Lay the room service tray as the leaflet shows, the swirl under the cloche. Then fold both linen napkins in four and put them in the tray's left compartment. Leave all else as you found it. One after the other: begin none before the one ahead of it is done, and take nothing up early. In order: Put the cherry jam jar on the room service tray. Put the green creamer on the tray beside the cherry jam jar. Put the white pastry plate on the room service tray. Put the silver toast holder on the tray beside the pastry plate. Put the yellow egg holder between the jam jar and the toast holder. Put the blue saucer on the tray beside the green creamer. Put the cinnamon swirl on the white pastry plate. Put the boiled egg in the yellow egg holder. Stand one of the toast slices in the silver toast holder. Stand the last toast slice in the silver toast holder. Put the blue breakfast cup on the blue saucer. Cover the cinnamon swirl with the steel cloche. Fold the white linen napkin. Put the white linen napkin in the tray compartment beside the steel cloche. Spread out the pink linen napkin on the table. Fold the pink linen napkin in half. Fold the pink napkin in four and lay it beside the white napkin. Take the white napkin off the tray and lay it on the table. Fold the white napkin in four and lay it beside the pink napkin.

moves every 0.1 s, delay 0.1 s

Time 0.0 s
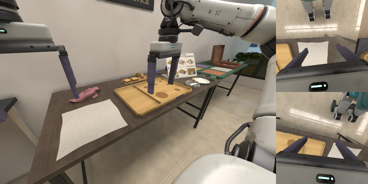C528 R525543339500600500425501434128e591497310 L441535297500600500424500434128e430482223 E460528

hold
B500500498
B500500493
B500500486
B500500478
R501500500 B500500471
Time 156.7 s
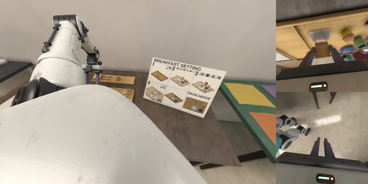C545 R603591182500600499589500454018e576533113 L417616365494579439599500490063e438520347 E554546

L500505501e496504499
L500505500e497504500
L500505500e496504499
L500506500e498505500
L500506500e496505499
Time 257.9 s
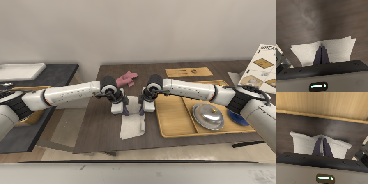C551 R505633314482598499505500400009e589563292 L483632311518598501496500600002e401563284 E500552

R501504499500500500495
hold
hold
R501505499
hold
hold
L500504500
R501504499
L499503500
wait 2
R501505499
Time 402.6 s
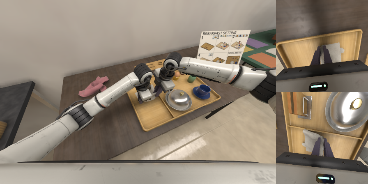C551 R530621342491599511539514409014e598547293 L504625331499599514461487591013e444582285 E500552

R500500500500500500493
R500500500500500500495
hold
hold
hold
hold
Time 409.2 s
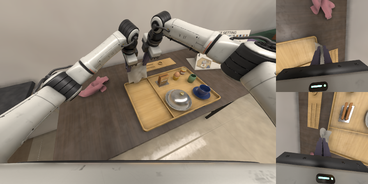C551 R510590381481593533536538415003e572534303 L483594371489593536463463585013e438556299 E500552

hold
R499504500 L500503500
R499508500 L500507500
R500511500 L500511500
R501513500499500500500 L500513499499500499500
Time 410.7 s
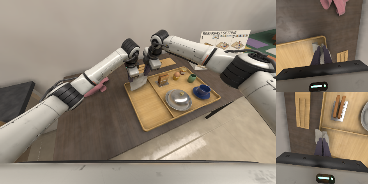C551 R513607372485595526537530412003e576541302 L487611362492596528462471588013e437566295 E500552

R505512489 L504511489498500499500
R504512489498499500500 L504511489498500499500
R504511490498500499500 L505512489498500499500
R505511490498500499500 L505512489498500500500
R505511489498500499500 L505511489498500499500
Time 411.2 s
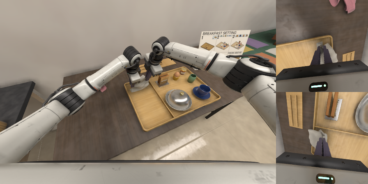C551 R516613367486596523538526411003e580544301 L490617356493597525462474589013e437570293 E500552

R505511489498500499500 L505511489498500499500
R504512490498500499500 L504512490498500499500
R504512491498500499500 L504512490498500499500
R504511492 L503511491
R503510492499500500500 L503509493499500500500
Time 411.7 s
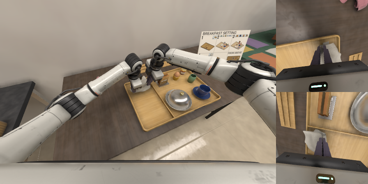C551 R518620361488597519539523411003e583547300 L492624351495597522461478589013e437574291 E500552

R502508493499500500500 L503509493498500500500
R502507494499500500500 L503507494
R502506495499500500500 L502506495
R501504497499500500500 L501504496
R501502499 L500503498
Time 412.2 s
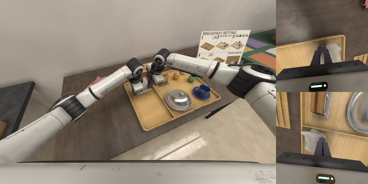C551 R519623358488598518539521410003e585548299 L493627348495598521461479590013e437576290 E500552

R500501499
hold
R500500500
hold
L501499500
R502499496 L502498496499500499500
R503497492499500499500 L503497492
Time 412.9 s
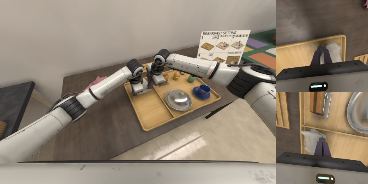C551 R519623358488598518539521410003e585549298 L494627348495598521461479590013e437576289 E500552

R505496489 L504497489499500500500
R506497487498500499500 L506497487499500500500
R507498485 L507498485498500500500
R507499484 L508499484
R507500484499500500500 L508500483499501499500
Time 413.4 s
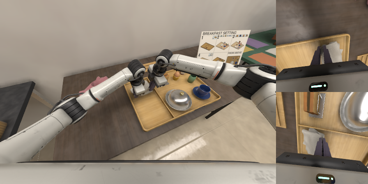C551 R522621351489598516539519410003e591548296 L497626341496598518461482590013e438578288 E500552

R508501484498500499500 L507500484499500499500
R507500485 L506500485498500500500e505508494
R506500486 L506500486e508510492
R506500488499500500500 L506501488499500500500e507510492
R505500490498500500500 L505500491e505507494
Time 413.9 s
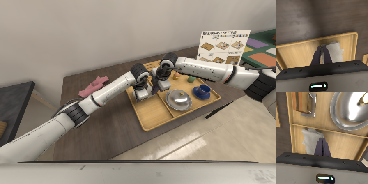C551 R526621342490598514539517409003e597548294 L501626332497599516461484591013e441582285 E500552

R504500493 L503500492e504506495
R502500495e503496499 L503500494e503505496
R501500496 Le502503497
L501500499
hold
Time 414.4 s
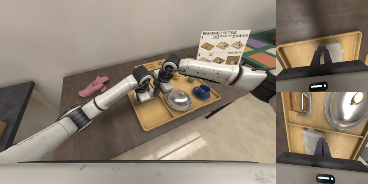C551 R528621340490599513539516409003e599546293 L502626329497599516461484591013e442584283 E500552

hold
hold
R500500502 L500500501500500499500 B499500500
R500500504 L500500503 B497500500
R500500505 L500500505 B495500500
R500500506 L500499507 B494500500
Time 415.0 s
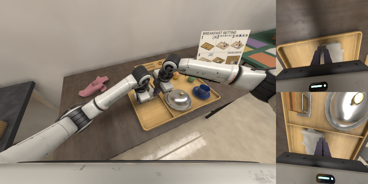C551 R528622341490599513539516409003e598547294 L502626331498599516461485591013e442584284 E500552

R499500508 L500499509 B492500500
R499500510 L500500510 B490500500
R500499511 L500500511 B488500500
R501499513 L500500512 B487500500
R500500514 L500500514 B486500500
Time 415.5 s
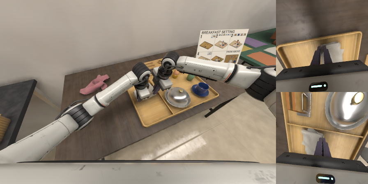C551 R528622347490599513539516409003e595547295 L502626336498599516461485591013e444581286 E500552

R499500515 L500500515 B486500500
R500500515 L500499515 B485500500
R500500516 L500500516 B484500500
R500500516 L500500516 B484500500
R500499516 L500499516 B484500500
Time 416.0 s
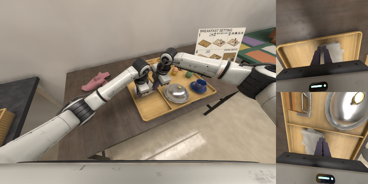C551 R527622355490599512539516409003e590547297 L502626345498599516461485591013e446577289 E500552

R500500515 L500500515 B485500500
R500500515 L500500515 B485500500
R500500515 L500500515 B486500500
R500500513 L500500514 B487500500
R500500512 L500500512 B488500500
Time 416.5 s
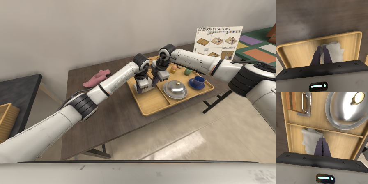C551 R528622363490599513539516409003e584547299 L502626353498599516461485591013e449572291 E500552

R500500511 L500500511 B489500500
R500500509 L500499509 B490500500
R499500507 L501500507 B492500500
R500500506 L501500506 B494500500
R500500504 L500500504 B496500500
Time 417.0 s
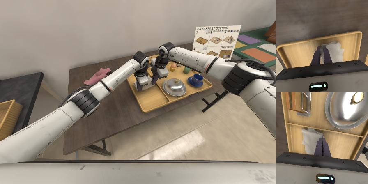C551 R527621368490599513539516409003e580547301 L502626358498599516461485591013e452569293 E500552

R500500502 L500500502
R500500501
hold
hold
hold
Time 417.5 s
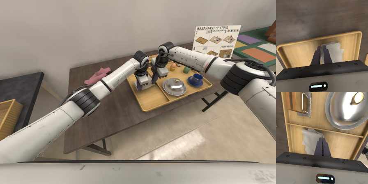C551 R527621369490599513539516409003e579546301 L502626358498599516461485591013e452569293 E500552

R501500496 L501500496
R502500492 L502500492
R503501489 L502501489
R503501487 L502501487501500500500
R503501485501500501500 L503501485
R504500485 L503501484500500501500
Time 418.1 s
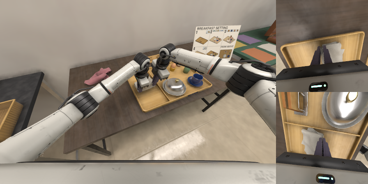C551 R529622362489598514539517409003e587547298 L503626352498598517461483590013e449573291 E500552

R505500484 L504501484500500501500
R505501484 L505501485
R505501484 L505501485
R506501485 L506501484
R507501485 L506500484
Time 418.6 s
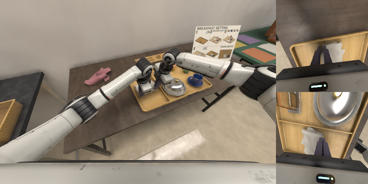C551 R531622355489598514539518409003e595547295 L505627344498598518461483590013e448577288 E500552

R506501485 L507501485
R505501487 L506501487
R505501488 L505501488
R505501489 L505500490
R504501491 L504500491
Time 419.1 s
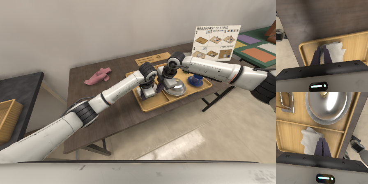C551 R534622347489598514539517409003e601547292 L509627337497598518461483590013e449580286 E500552

R503501493 L503500493
R502500495 L502501494
R501500497
hold
hold
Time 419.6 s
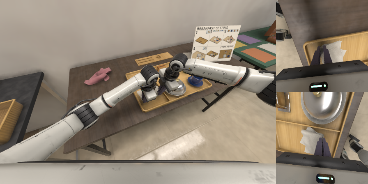C551 R536623344489598514539517409003e603547290 L510627334497598517461483590013e449581285 E500552

hold
R500500500501500500540 L500500500500500500540
R500500500501500500540 L500500500500500500540
R501500500500500500540 L500500500500500500540
R500500500500500500540 L500500500500500500540
R500500500500500500540 L500500500500500500540
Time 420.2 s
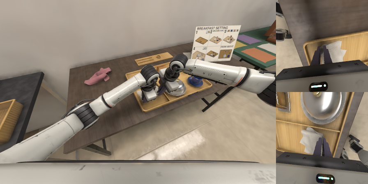C551 R536623344489598515539518410028e603547290 L510627334497598517461483590028e449581285 E500552

R500500500500500500534 L500500500500500500534
hold
hold
hold
hold
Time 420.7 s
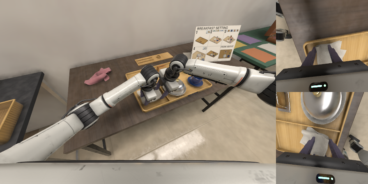C551 R536623344489598515539518410062e603547290 L510627334497598517461483590062e449581285 E500552

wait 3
R501499499 L501499499
R501498497 L502498497
R502497494 L502497494e503504496
R503496492 L502496492e504506494
R504494491 L503495491500501500500e504505495
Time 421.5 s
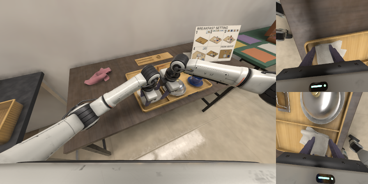C551 R537622342489598515539518410062e605547289 L511626332498598517461483591062e450582284 E500552

R504492492 L503493491500502500500
R504491492 L501491490500503501500
R503488493 L499488492500505500500
R501485496 L495485494500506500500
R500482499 L490482495500508500500e484491510
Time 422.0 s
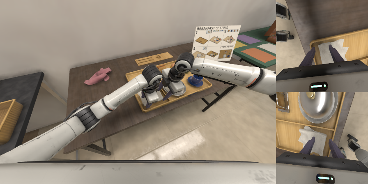C551 R538616338489598515539518410062e608544287 L511621327499598518467483593062e449583284 E500552

R500480501 L484479496500511500500e476487513
R499478502 L479478497500513500500e471484514
R498477503 L474478497499513500500e468483512
R498480504 L474480498499512500500e468482510
R498483505 L478483499499510500500e472482509
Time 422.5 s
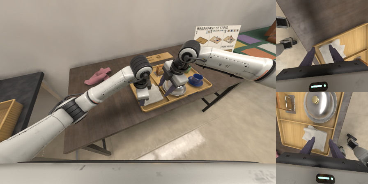C551 R538605339489598515539518410062e608539288 L501609325503598518487482598062e433574290 E500552

R498489503 L485489499499506501500e481486506
Le492493503
L499499500500501500500
hold
hold
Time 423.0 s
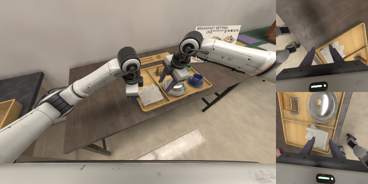C551 R537601340489598515539518410062e607538289 L495605325504598518496483598062e428571292 E500552

R497502504500500500497 L495499500500503501500
R493505508501500500500 L489497499499506502500e490490503
R489507511502500500500 L483496499499508503500e482484504
R488507512502500500497 L480496499499510504500e479481504
R487508514502500500500 L479495499499512504500e477479503
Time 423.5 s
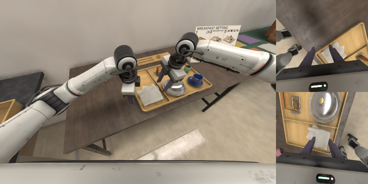C551 R534603344489598516539519410056e603539292 L490604324502599516506483598062e421565293 E500552

R486509516503500500497 L478494499499513504500e477478502
R484510517503500500500 L477494499499513504500e476479500
R483510517503501500497 L476495498499513505500e477478499
R483510518503501500500 L476495498499513505500e478477498
R483510518503500500497 L476494499499513505500e480478497
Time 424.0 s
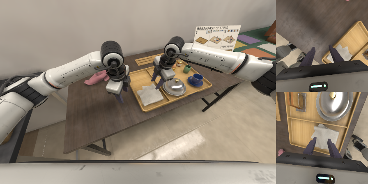C551 R525608353489597520538523410050e593542297 L477601323497599515531486594062e408553293 E500552

R483511518503500500500 L477494499499513504500e479478495
R484513516503500500497 L477494499499512504500e480478494
R485514514 L476494499499512505500e481480493
R487514513502500500497 L477495498499513505500e483486492
R489514511 L477495499499513504500e485492491
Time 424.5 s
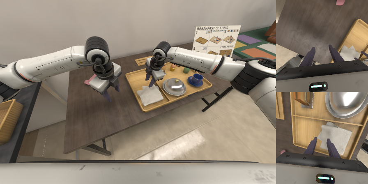C551 R517615362489597524538526411041e582545300 L464598323492599515554491584062e398542289 E500552

R490514509501500500497 L477494499499512504500e486492491
R491514508 L479494499499511504500e489495492
R492513507500500500497 L481496499499510504500e489496492
R494511506 L484497500499509504500
R494510505501500500497 L487497500500508503500
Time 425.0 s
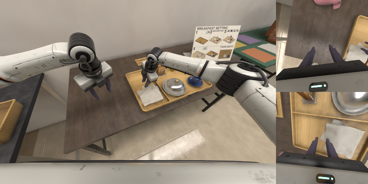C551 R512623366490596525538527412035e574549301 L453595322489598516571497570062e391539284 E500552

R495508504 L489497499500506502500
R496506503500500500497 L491498499500504502500
R498503502 L495499500499502501500
R499501501500500500497
L500500500500500500500
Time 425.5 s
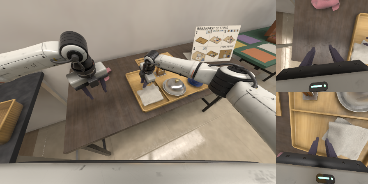C551 R510626368490596525539527412026e571550301 L448594322487598516577500564062e388538282 E500552

R500500500500500500497
hold
R500500500500500500497
hold
R500500500500500500497
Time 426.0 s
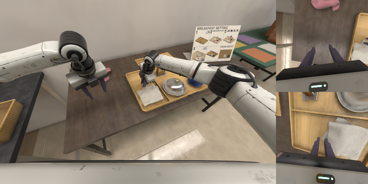C551 R510626368490596525539527412020e571550301 L448594322487598516577500563062e388538282 E500552

hold
R500500500500500500497
hold
R500500500500501500497
hold
